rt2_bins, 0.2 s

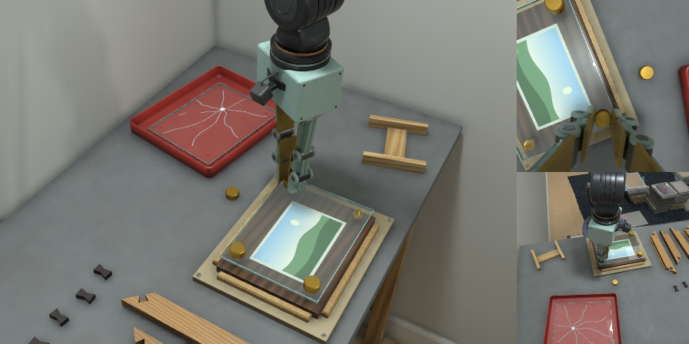R 784 -221 75, 0 0 -100, 86 -50 0, 24. Camera 456 507 808, 35 -65 -68, -87 -49 2

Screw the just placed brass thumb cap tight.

0 128 128 128 128 128 63 255
